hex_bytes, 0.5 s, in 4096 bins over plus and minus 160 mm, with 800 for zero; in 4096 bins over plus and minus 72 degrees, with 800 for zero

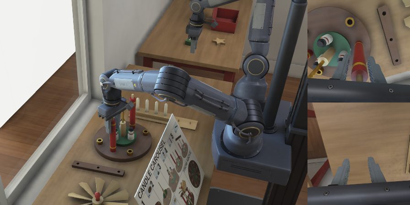R 231 861 1700, 0 100 0, -29 0 -96, 36. L -120 973 1206, 0 100 -1, -65 0 -76, 36. Base. Camera 1873, 2 57 82, 100 -4 0

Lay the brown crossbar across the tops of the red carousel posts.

800800800800800800AC18D18156EC8067FE7BF950800800800
